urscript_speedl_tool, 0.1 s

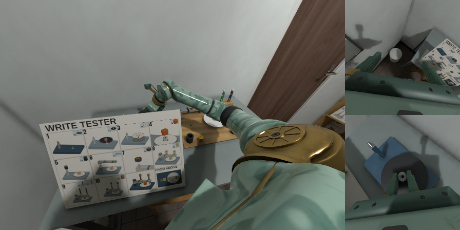R -136 409 492, -54 81 22, 37 -1 93, 23. L -464 94 -158, -39 73 56, 78 -5 62, 110. Base. Head -43 41. Camera 503, 0 65 76, 100 0 0

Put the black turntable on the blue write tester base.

speedl(in_tool([-0.022, -0.004, 0.020, 0.00, 0.00, 0.00]), a=5) # right
rq_move(254) # right
speedl(in_tool([0.000, 0.000, 0.000, 0.00, 0.00, 0.00]), a=5) # left
rq_move(0) # left
set_base([0.000, 0.000, 0.00])
set_head([0.00, 0.00])
